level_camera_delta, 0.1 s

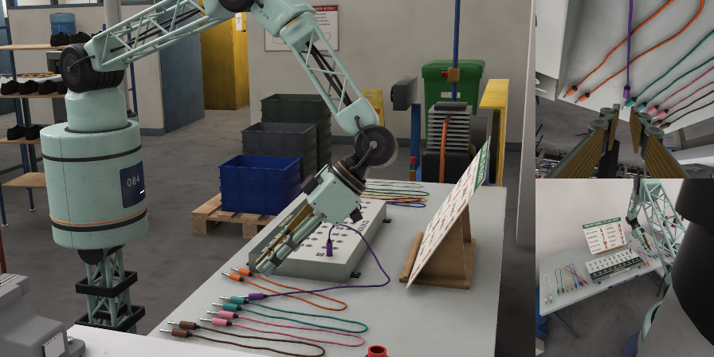R -18 546 1312, -69 72 -3, 4 -1 -100, 21. Base. Camera 633, -1 26 96, 100 4 0

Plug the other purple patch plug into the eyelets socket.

R500520500500497508500 B500500500
